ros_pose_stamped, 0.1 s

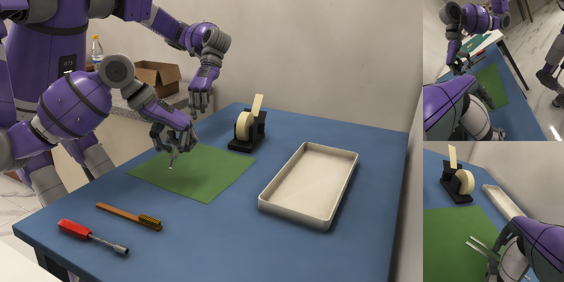R 422 -18 63, 0 1 -100, 86 52 0, 6, tips 18 32 107, 18 60 108, 6 44 63, -10 42 56. L 316 227 72, 0 0 -100, -18 98 0, 24, tips 15 -19 124, 15 -74 125, 6 -44 74, -10 -40 66. Base. Camera 848 -525 396, -49 76 -42, 84 54 0
right_pose: {position: {x: 0.4217, y: -0.0178, z: 0.0627}, orientation: {x: -0.492, y: -0.870, z: -0.002, w: 0.003}}
right_gripper: {position: 0.0057}
right_thumb: {thumb_x: 0.0179, thumb_y: 0.0317, thumb_z: 0.1066}
right_index: {index_x: 0.0182, index_y: 0.0603, index_z: 0.1083}
right_middle: {middle_x: 0.0063, middle_y: 0.0443, middle_z: 0.0632}
right_ring: {ring_x: -0.0099, ring_y: 0.0424, ring_z: 0.0559}
left_pose: {position: {x: 0.3155, y: 0.2267, z: 0.0718}, orientation: {x: -0.090, y: 0.996, z: 0.000, w: 0.000}}
left_gripper: {position: 0.0245}
left_thumb: {thumb_x: 0.0149, thumb_y: -0.0194, thumb_z: 0.1245}
left_index: {index_x: 0.0153, index_y: -0.0743, index_z: 0.1251}
left_middle: {middle_x: 0.0062, middle_y: -0.0435, middle_z: 0.0743}
left_ring: {ring_x: -0.0099, ring_y: -0.0402, ring_z: 0.0663}
base: {forward: 0.0000, left: 0.0000, turn_left: 0.000}

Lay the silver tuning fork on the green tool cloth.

right_pose: {position: {x: 0.4181, y: 0.0065, z: 0.0615}, orientation: {x: -0.599, y: -0.801, z: -0.001, w: 0.001}}
right_gripper: {position: 0.0000}
right_thumb: {thumb_x: 0.0174, thumb_y: 0.0345, thumb_z: 0.1044}
right_index: {index_x: 0.0192, index_y: 0.0542, index_z: 0.1055}
right_middle: {middle_x: 0.0063, middle_y: 0.0444, middle_z: 0.0632}
right_ring: {ring_x: -0.0099, ring_y: 0.0424, ring_z: 0.0558}
left_pose: {position: {x: 0.3156, y: 0.2268, z: 0.0718}, orientation: {x: -0.090, y: 0.996, z: 0.000, w: 0.000}}
left_gripper: {position: 0.0243}
left_thumb: {thumb_x: 0.0148, thumb_y: -0.0197, thumb_z: 0.1246}
left_index: {index_x: 0.0153, index_y: -0.0745, index_z: 0.1251}
left_middle: {middle_x: 0.0062, middle_y: -0.0435, middle_z: 0.0739}
left_ring: {ring_x: -0.0101, ring_y: -0.0402, ring_z: 0.0659}
base: {forward: -0.0003, left: -0.0002, turn_left: 0.000}
